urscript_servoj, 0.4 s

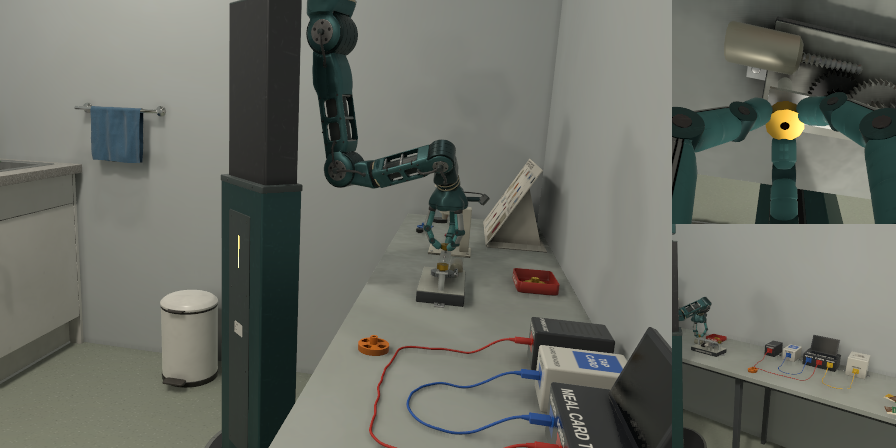R joints 62 3 106 42 -102 104, 292 -246 101, 2 0 -100, -91 -42 -1, 20, tips 0 -18 151, 16 9 151, -16 9 151. Torso joints 782. Base. Camera -788 -1301 453, 56 80 -21, 83 -56 4
servoj([1.0891, 0.0518, 1.8534, 0.7311, -1.7866, 1.8235])
rq_move(220)
set_thumb([0.000, -0.018, 0.151])
set_index([0.016, 0.009, 0.151])
set_middle([-0.016, 0.009, 0.151])
set_torso([0.782])
set_base([0.000, 0.000, 0.0000])

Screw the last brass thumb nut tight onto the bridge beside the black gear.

servoj([1.0813, 0.0571, 1.8405, 0.7164, -1.7858, 1.8325])
rq_move(247)
set_thumb([0.000, -0.006, 0.145])
set_index([-0.002, -0.001, 0.141])
set_middle([0.002, 0.002, 0.142])
